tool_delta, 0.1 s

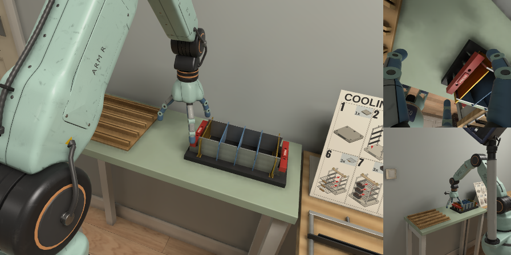R 24 478 713, 6 100 -3, 94 -6 -33, 142, tips 0 -88 143, 76 44 143, -76 44 143. Base. Camera 528, 5 57 82, 100 -8 0

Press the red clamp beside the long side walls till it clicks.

R479498489501500500500t500500500i500500500m500500500
